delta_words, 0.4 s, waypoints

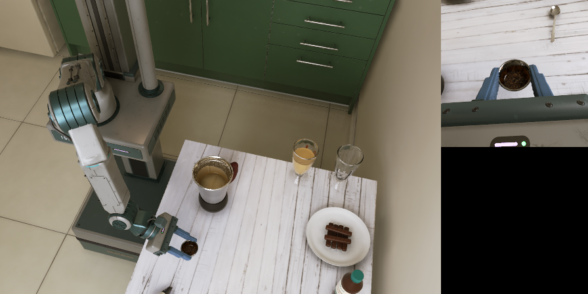R -88 1185 487, 79 58 -21, -26 0 -97, 45. Camera 1259, 0 81 59, 100 0 0

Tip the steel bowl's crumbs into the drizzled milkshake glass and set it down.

R right 66 up 72 away 27 ccw 13 close 10
